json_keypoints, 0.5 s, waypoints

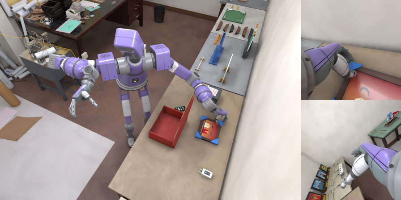R 464 -345 454, 91 20 -35, 19 -98 -6, 96, tips 15 -12 123, 21 106 124, 4 106 125, -13 107 122. L 498 538 30, 26 5 -96, 6 -100 -3, 39, tips 14 -21 124, 24 -75 125, 6 -75 126, -10 -42 58. Base. Camera 1137 -192 1269, -61 18 -77, 27 96 1
{"right": {"points": [353.8, -370.0, 495.5, 452.2, -288.7, 457.2, 474.8, -402.2, 449.9], "thumb": [15.0, -12.0, 123.1], "index": [21.1, 105.7, 124.2], "middle": [4.0, 106.3, 125.3], "ring": [-12.5, 106.7, 121.6]}, "left": {"points": [466.9, 532.4, 145.5, 499.9, 508.7, 28.8, 496.5, 567.6, 30.8], "thumb": [14.4, -20.9, 124.0], "index": [23.9, -75.0, 125.3], "middle": [6.2, -74.8, 125.7], "ring": [-9.9, -42.0, 58.0]}, "base": [0.0, 0.0, 0.000]}

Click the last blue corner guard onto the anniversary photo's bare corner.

{"right": {"points": [354.1, -370.1, 495.9, 452.3, -288.6, 457.3, 475.0, -402.1, 449.9]}, "left": {"points": [472.5, 537.9, 161.6, 500.4, 510.2, 43.7, 496.9, 574.9, 45.5], "thumb": [15.4, -15.4, 124.9], "middle": [6.1, -76.0, 125.7], "ring": [-9.9, -40.8, 65.0]}, "base": [0.2, 0.2, 0.000]}
